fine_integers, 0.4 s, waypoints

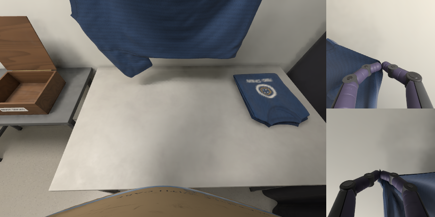R 663 -355 667, 96 1 -29, -29 0 -96, 0, tips 0 -7 143, 0 5 144. L 659 277 666, 96 1 -29, 29 3 96, 0, tips 0 10 145, 0 -6 143. Base. Head 0 54. Camera 92 0 604, 58 0 -81, 0 -100 0
66347,-35460,66716,-14277,14133,-10508,0,0,-748,14340,0,506,14380,65920,27681,66623,13943,14466,10412,0,0,955,14460,0,-615,14276,0,0,0,-7,9483

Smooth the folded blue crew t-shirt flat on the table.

69825,-35571,65500,-13774,13635,-10901,0,0,1635,12859,0,-3045,11784,69405,27745,65257,13516,13935,10869,0,0,-1724,12805,0,2706,11963,1,7,0,-7,9477
